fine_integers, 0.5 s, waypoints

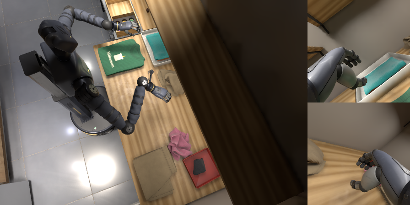R 528 -384 925, 23 -24 -94, 64 -69 34, 46, tips 15 16 125, 21 78 125, 4 77 126, -13 78 122, -27 81 109. L 573 172 953, 62 -29 -73, -66 30 -69, 45, tips 15 -17 125, 21 -77 125, 4 -77 125, -13 -78 122, -28 -80 109. Base. Camera 172 -705 2136, 21 25 -95, 88 -47 7
52777,-38386,92505,26232,10304,1815,4628,1519,1627,12453,2065,7772,12532,419,7739,12551,-1254,7842,12183,-2723,8063,10900,57292,17170,95263,-14093,21866,-8793,4533,1516,-1662,12467,2088,-7695,12519,430,-7697,12528,-1291,-7824,12156,-2775,-7978,10934,0,0,0

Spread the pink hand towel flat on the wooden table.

49839,-57118,87531,28952,5325,667,4588,1513,1665,12453,2063,7775,12530,418,7729,12552,-1259,7884,12178,-2735,8117,10904,56130,17266,95220,-13669,21938,-9112,4564,1528,-1629,12470,2085,-7709,12520,427,-7647,12531,-1294,-7805,12153,-2771,-7962,10936,-2,0,-1
